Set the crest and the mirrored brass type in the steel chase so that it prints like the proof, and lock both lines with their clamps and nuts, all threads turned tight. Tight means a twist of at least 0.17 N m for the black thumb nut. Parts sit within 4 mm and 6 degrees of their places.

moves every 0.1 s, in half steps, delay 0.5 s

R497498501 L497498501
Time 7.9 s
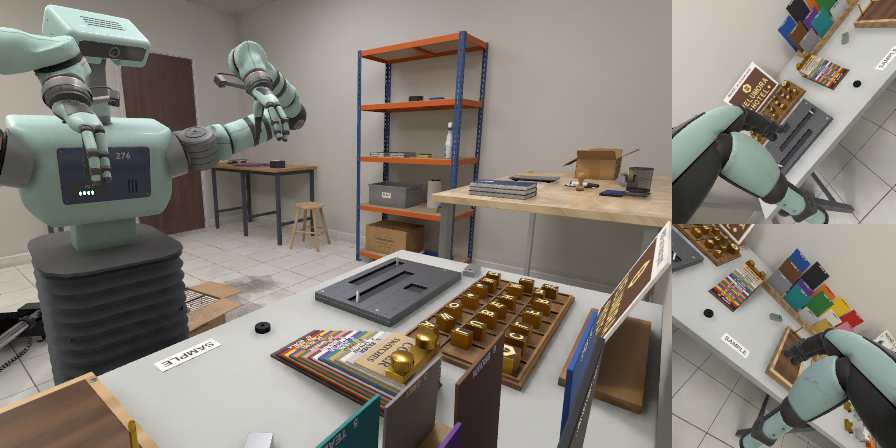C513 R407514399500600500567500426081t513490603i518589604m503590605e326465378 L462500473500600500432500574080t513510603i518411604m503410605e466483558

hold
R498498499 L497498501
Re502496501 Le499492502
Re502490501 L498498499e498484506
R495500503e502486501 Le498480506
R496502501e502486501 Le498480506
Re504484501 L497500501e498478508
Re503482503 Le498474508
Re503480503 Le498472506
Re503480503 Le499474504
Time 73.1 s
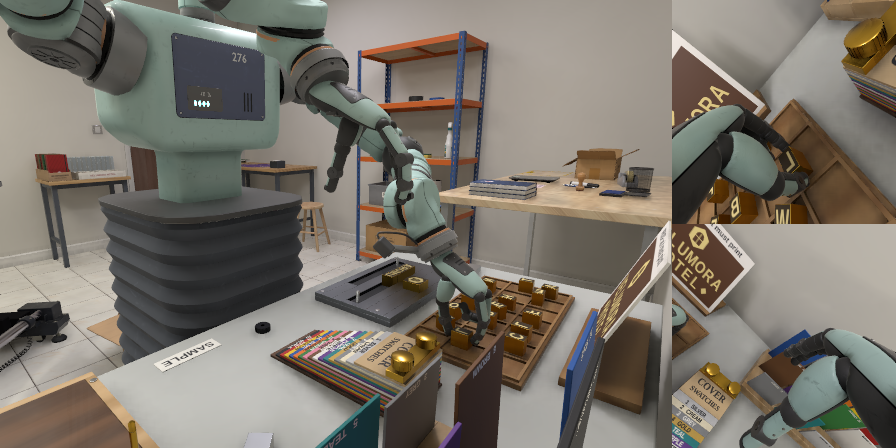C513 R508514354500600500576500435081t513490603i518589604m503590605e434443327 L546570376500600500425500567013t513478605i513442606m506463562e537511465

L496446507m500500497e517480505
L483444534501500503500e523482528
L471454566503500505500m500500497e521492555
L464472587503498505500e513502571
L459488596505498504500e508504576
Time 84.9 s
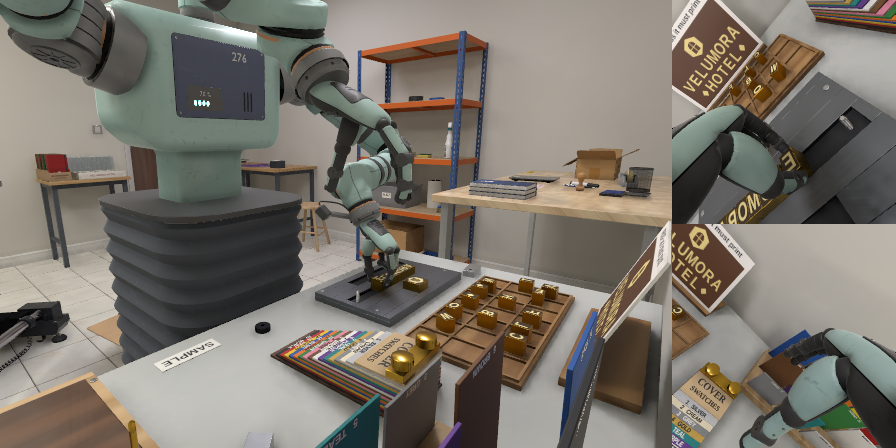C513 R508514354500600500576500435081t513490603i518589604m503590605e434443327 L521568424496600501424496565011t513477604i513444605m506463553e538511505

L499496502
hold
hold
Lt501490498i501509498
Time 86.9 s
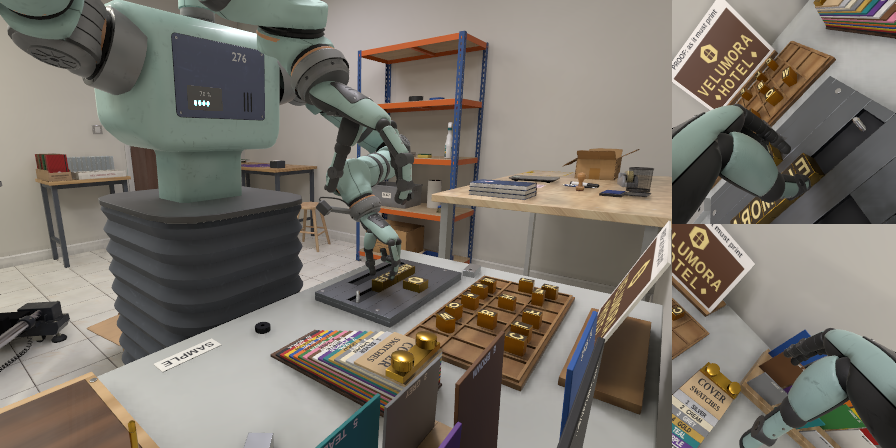C513 R508514354500600500576500435081t513490603i518589604m503590605e434443327 L525562425499600498424500565017t513482605i512440605m505464560e541505508

L606494489501502498500
L607496487e517472478
L606496489500502500500
L604494489
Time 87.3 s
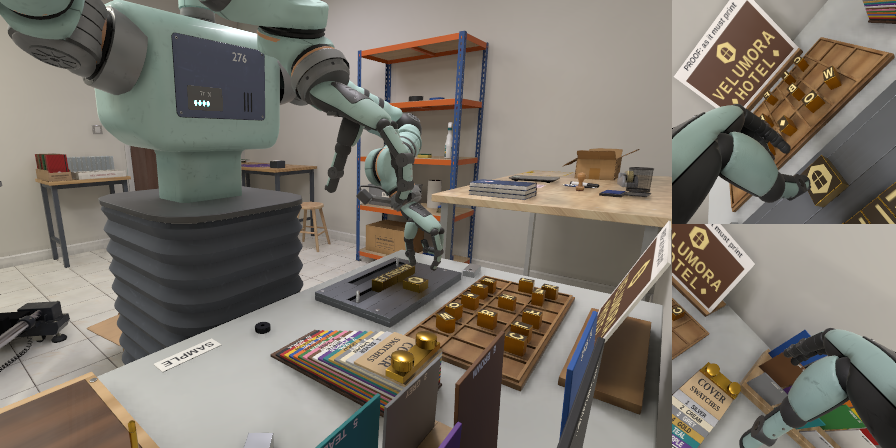C513 R509514354500600500576500435081t513490603i518589604m503590605e434443327 L548559422499600499425500567018t513482605i512439605m505464562e547493509

L600496489501502498500
L593496489
L576496492
L552496495
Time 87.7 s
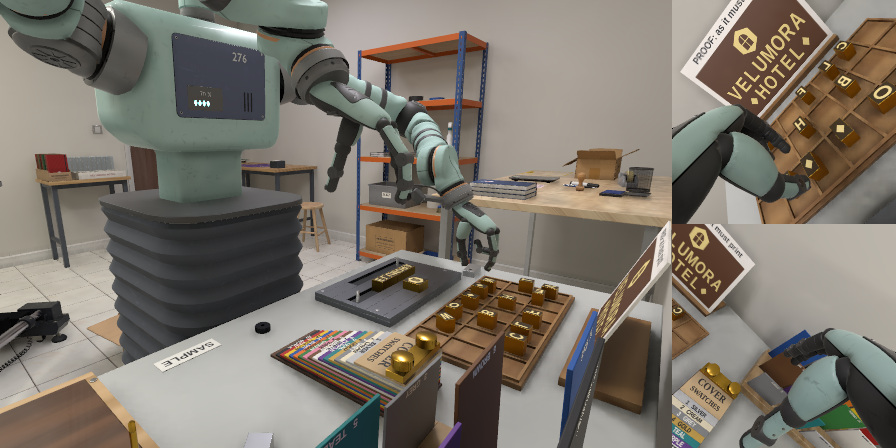C513 R508514354500600500576500435081t513490603i518589604m503590605e434443327 L572558420499600500426500568018t513482605i512439605m505464562e550487505

L526496498
hold
hold
hold
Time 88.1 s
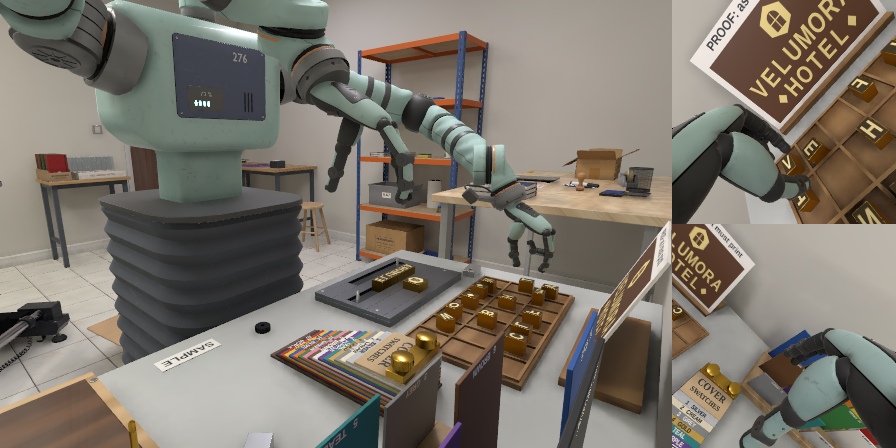C513 R509514354500600500576500435081t513490603i518589604m503590605e434443327 L595558418499600500427500569018t513482605i512439605m505464562e553485496

hold
hold
L496498499
hold
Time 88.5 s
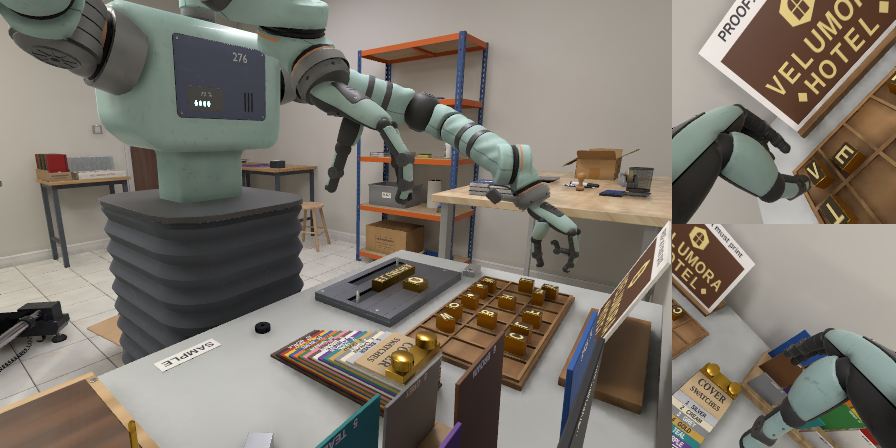C513 R509514354500600500576500435081t513490603i518589604m503590605e434443327 L600558417500600500427500569018t513482605i512439605m505464562e553485494

L496498501
hold
hold
hold
L498508499
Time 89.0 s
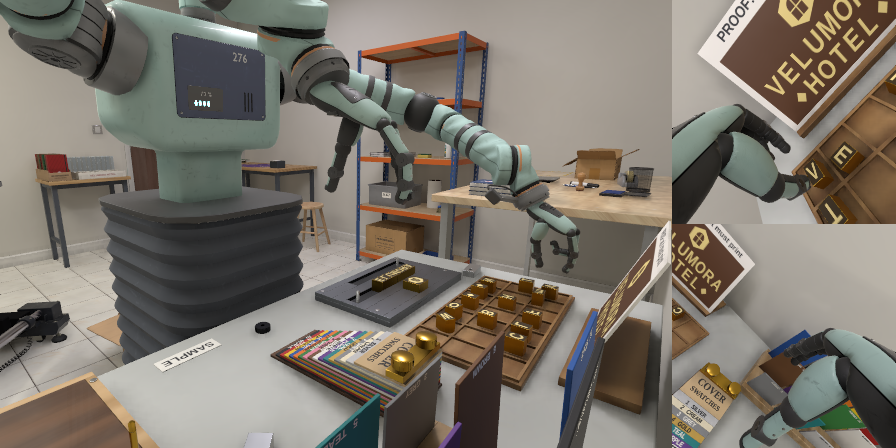C513 R509514354500600500576500435081t513490603i518589604m503590605e434443327 L600558417500600500427500568018t513482605i512439605m505464562e553485494

L501522498
L501532498
L498536499
L497530501
L497522501
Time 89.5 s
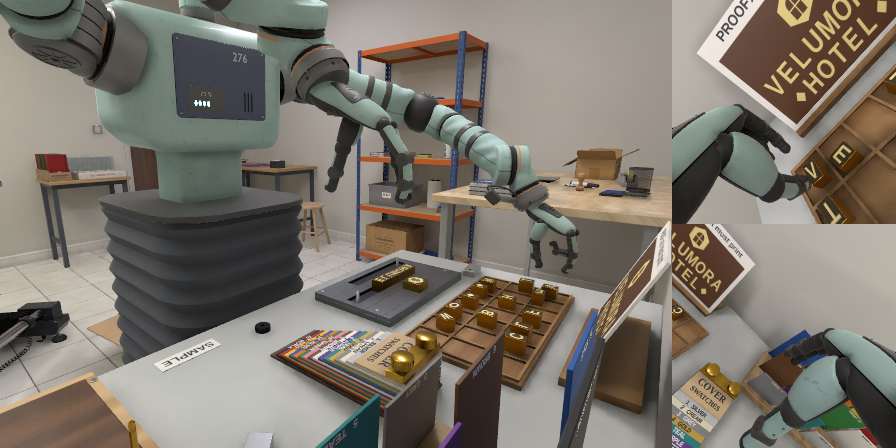C513 R509514354500600500576500435081t513490603i518589604m503590605e434443327 L600558417500600500427500568018t513482605i512439605m505464562e553485494

L496510499
hold
hold
hold
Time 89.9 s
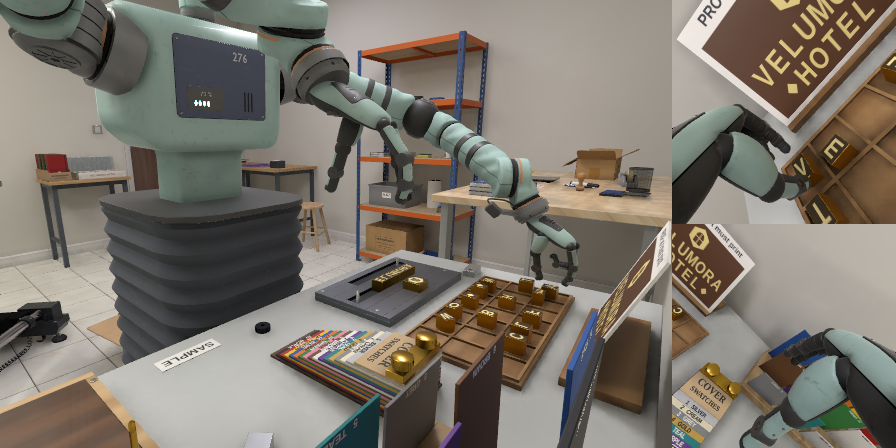C513 R509514354500600500576500435081t513490603i518589604m503590605e434443327 L600567417499600500427500568018t513482605i512439605m505464562e551491491

L497496501
hold
L497494501
hold
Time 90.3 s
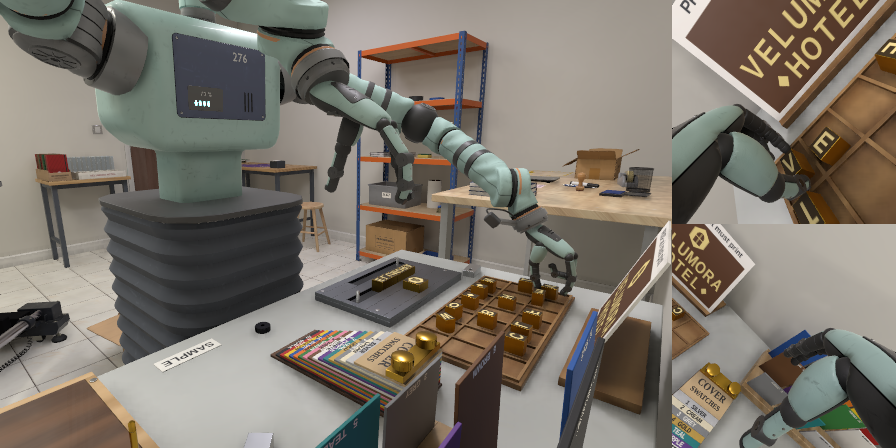C513 R509514354500600500576500435081t513490603i518589604m503590605e434443327 L600569417500600500427500568018t513482604i512439605m505464562e551492490

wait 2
Lt500495500i500504500
hold
Li500505500
Lt500498500i500501500
Lt500494498i501506498m500500499
Lt501489497i502511497m500500497
L497482501t501488497i502512497
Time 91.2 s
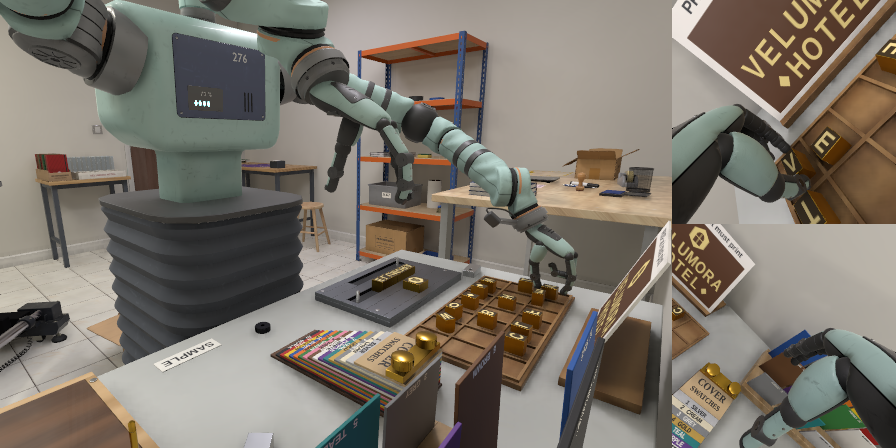C513 R509514354500600500576500435081t513490603i518589604m503590605e434443327 L601569417500600500427500568017t513481605i512440605m505464562e551492491

L497454501t501488497i501512497m500500497
L477440501t501487497i501512497m500500497
L439446502502500501500e506468535
L408462505503498503500m500500497e501478536
